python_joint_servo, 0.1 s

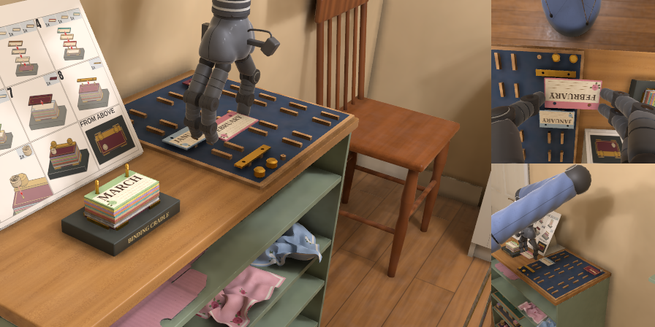R joints 120 27 -117 123 -66 16 105, 617 -76 896, 0 0 -100, 21 98 0, 95, tips 0 -61 176, 15 57 178, -15 57 178. Torso joints 561. Camera 264 880 1346, 27 -84 -46, -94 -34 7
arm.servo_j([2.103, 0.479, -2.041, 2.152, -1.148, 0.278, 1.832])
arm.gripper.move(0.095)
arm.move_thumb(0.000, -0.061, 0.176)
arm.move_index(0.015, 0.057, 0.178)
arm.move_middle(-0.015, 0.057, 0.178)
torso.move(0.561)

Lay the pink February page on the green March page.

arm.servo_j([2.087, 0.394, -2.002, 2.099, -1.143, 0.298, 1.878])
arm.gripper.move(0.081)
arm.move_thumb(0.000, -0.052, 0.177)
arm.move_index(0.015, 0.049, 0.178)
arm.move_middle(-0.015, 0.050, 0.178)
